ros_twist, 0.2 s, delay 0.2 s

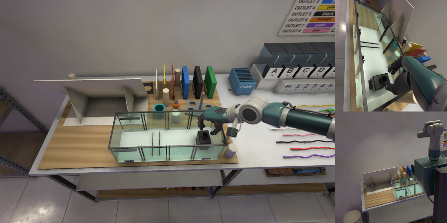R 492 -169 122, -3 5 -100, 63 77 2, 29, tips 15 25 124, 23 70 125, 7 70 125, -10 40 66, -21 39 59. Base. Head 0 52. Camera 129 -5 707, 62 0 -79, 0 -100 0

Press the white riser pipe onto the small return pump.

twist: {linear: {x: 0.012, y: -0.150, z: 0.113}, angular: {x: 0.11, y: 0.17, z: 0.10}}
gripper: {position: 0.033}
thumb: {thumb_x: 0.000, thumb_y: 0.000, thumb_z: 0.000}
index: {index_x: 0.002, index_y: 0.005, index_z: 0.002}
middle: {middle_x: 0.000, middle_y: 0.000, middle_z: 0.000}
ring: {ring_x: 0.000, ring_y: 0.000, ring_z: 0.000}
little: {little_x: 0.000, little_y: 0.000, little_z: 0.000}
cmd_vel: {linear: {x: 0.000, y: 0.000}, angular: {z: 0.00}}
head: {pan: 0.00, tilt: 0.00}
